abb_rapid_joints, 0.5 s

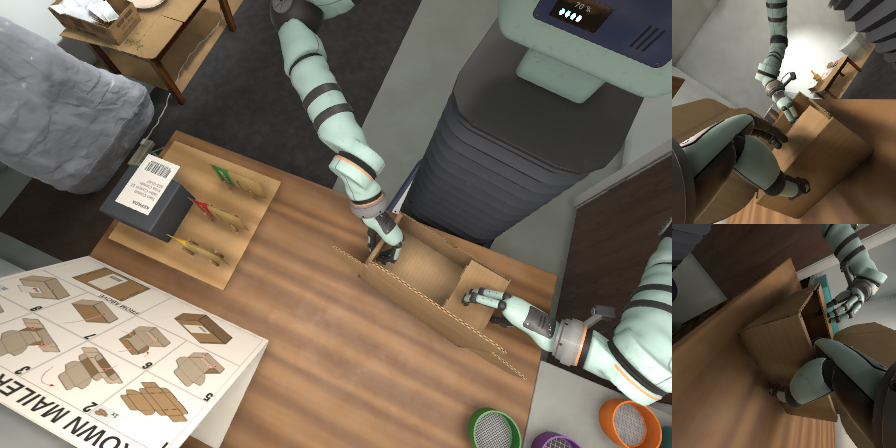R joints 43 51 -62 105 69 -42 -24, 451 -108 15, 38 -1 -93, 5 100 1, 6, tips 12 30 104, 17 48 103, 4 49 105. L joints 24 19 -7 94 107 -97 -42, 451 100 68, 12 -40 -91, 0 92 -40, 54, tips 12 -6 104, 17 -73 105, 4 -73 105. Torso joints 261. Base. Camera 633 -72 662, -27 -20 -94, -56 83 -2
T_ROB_R: MoveAbsJ [43.1,51.2,-61.7,105.5,68.7,-42.3,-24.1], vmax, fine, tool0;
T_ROB_R: g_MoveTo 5.9;
T_ROB_R: Set_thumb [11.8,30.2,103.6];
T_ROB_R: Set_index [17.2,48.2,103.5];
T_ROB_R: Set_middle [4.0,49.0,104.6];
T_ROB_L: MoveAbsJ [23.6,19.0,-7.3,93.5,106.7,-96.5,-41.9], vmax, fine, tool0;
T_ROB_L: g_MoveTo 54.1;
T_ROB_L: Set_thumb [12.4,-5.9,104.1];
T_ROB_L: Set_index [17.5,-72.7,104.8];
T_ROB_L: Set_middle [3.5,-72.6,104.7];
Set_torso [261.5];
Set_base [0.0,0.0,0.0];

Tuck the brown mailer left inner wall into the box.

T_ROB_R: MoveAbsJ [42.9,50.8,-62.2,104.2,68.9,-42.0,-25.1], vmax, fine, tool0;
T_ROB_R: g_MoveTo 0.0;
T_ROB_R: Set_thumb [13.8,37.0,101.5];
T_ROB_R: Set_index [17.1,46.0,103.7];
T_ROB_R: Set_middle [4.1,47.6,104.1];
T_ROB_L: MoveAbsJ [24.7,18.6,-13.0,98.2,91.6,-95.4,-39.3], vmax, fine, tool0;
T_ROB_L: g_MoveTo 11.9;
T_ROB_L: Set_thumb [15.2,-37.9,97.6];
T_ROB_L: Set_index [17.5,-51.5,101.9];
T_ROB_L: Set_middle [3.5,-61.6,103.3];
